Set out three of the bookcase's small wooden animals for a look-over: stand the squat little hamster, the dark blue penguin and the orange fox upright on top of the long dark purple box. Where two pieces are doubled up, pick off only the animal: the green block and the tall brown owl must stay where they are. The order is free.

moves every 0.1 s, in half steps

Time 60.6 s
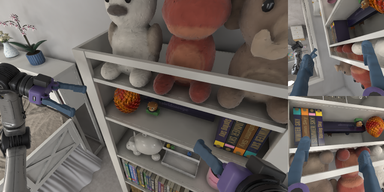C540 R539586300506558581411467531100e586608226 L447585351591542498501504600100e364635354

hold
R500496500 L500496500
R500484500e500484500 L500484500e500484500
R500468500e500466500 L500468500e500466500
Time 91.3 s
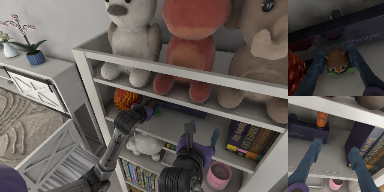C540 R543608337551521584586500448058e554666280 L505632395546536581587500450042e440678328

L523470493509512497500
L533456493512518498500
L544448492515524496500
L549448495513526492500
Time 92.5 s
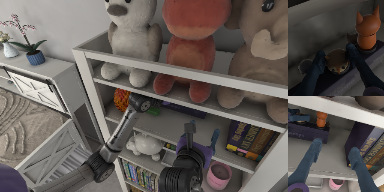C540 R543608337551521584586500448058e554666280 L536616399580523556558500418042e446661337

L506508501498502500510
L502510500
L503508505
L503508505
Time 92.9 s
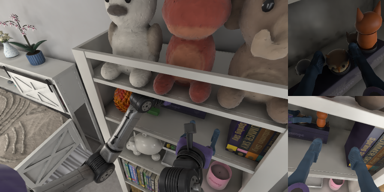C540 R543608337551521584586500448058e554666280 L537618400580524555557500418053e447662337

hold
L500500500500500500492
hold
hold
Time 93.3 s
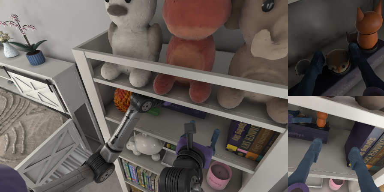C540 R543608337551521584586500448058e554666280 L537618400580523555557500418047e447662337

hold
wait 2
L500500500500500500514
hold
hold
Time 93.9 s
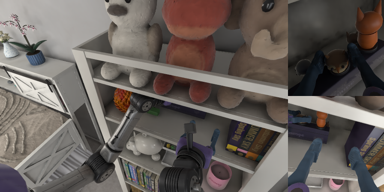C540 R543608337551521584586500448058e554666280 L537618400580523555557500418056e447661337

hold
L491498495500498500500
L475494488500496498500
L462492484501496496500
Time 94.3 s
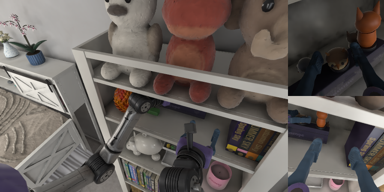C540 R543608337551521584586500448058e554666280 L535617398579523557558499419059e446663336

L455490487501494494500
L454492495499492496500
L457494504498490498500
L459496514500488498497
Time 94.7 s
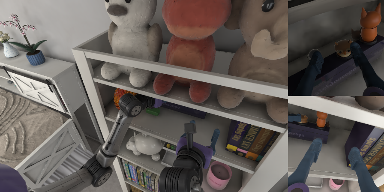C540 R543608337551521584586500448058e554666280 L524615397576520561563497422059e443668335

L464500525500488498500
L474502522500490498500
L490500513
hold
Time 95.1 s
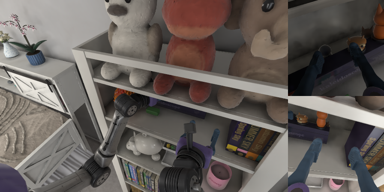C540 R543608337551521584586500448058e554666280 L519615401572519566568497427056e441669336

hold
hold
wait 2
L498506524496496499500
L498510552492490499500
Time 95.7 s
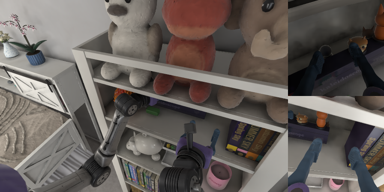C540 R543608337551521584586500448058e554666280 L519616403572520567569496428056e441668336

L506516568490488500500
L514518567490488502500
L518518555489490504500
L516516539491492505500
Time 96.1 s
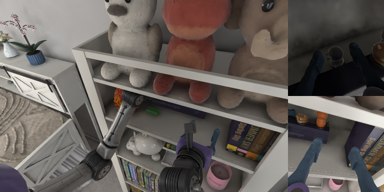C540 R543608337551521584586500448058e554666280 L522619417565527571575491434056e444661339

L509510520495496503500
hold
L500500500
hold
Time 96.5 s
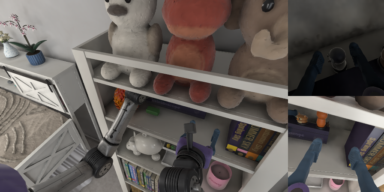C540 R543608337551521584586500448058e554666280 L523621420564529571576491436056e444659340

L502502502
L508508513499496504500
L515514524497492510500
L520522529492490513500
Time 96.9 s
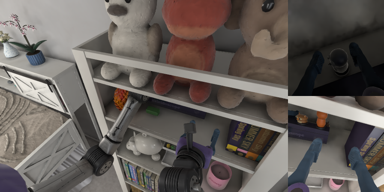C540 R543608337551521584586500448058e554666280 L525623424559534573579493439056e446656341

L518528527489490517500
L513526518492492515500
L508520511492494511500
L505512507495496505500
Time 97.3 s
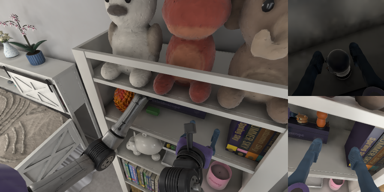C540 R543608337551521584586500448058e554666280 L528628428551544574583498444056e449647341

hold
hold
L498500500500500500476
hold
